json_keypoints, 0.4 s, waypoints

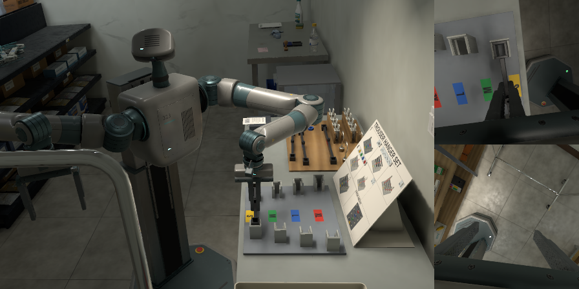R 220 -567 283, 0 0 -100, -54 -84 0, 128. L 482 0 72, 0 0 -100, -79 -61 0, 9. Base. Camera 1255 -946 974, -62 63 -47, 74 67 -8
{"right": {"points": [220.4, -566.4, 403.3, 260.1, -504.3, 283.1, 180.4, -629.1, 283.5]}, "left": {"points": [482.1, -0.2, 192.1, 470.7, -9.1, 72.1, 493.5, 8.5, 72.1]}, "base": [0.0, 0.0, 0.000]}

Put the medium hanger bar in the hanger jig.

{"right": {"points": [220.6, -566.2, 403.4, 260.2, -504.0, 283.2, 180.6, -628.8, 283.6]}, "left": {"points": [482.3, -0.2, 193.1, 462.5, -15.7, 73.2, 501.9, 14.8, 73.1]}, "base": [0.0, -0.2, 0.000]}
